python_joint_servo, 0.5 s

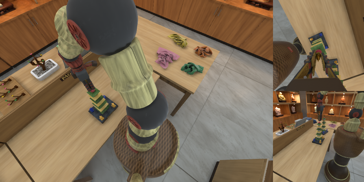R joints 16 0 18 117 0 45 -73, 444 -118 1169, -1 0 -100, 83 -55 -1, 18. Torso joints 358. Base. Camera 5 130 1832, 21 -45 -87, -90 -43 0
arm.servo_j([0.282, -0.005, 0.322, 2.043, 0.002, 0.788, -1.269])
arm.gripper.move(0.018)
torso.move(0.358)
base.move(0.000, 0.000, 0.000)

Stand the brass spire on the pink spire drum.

arm.servo_j([0.284, 0.002, 0.329, 2.044, 0.002, 0.773, -1.271])
arm.gripper.move(0.010)
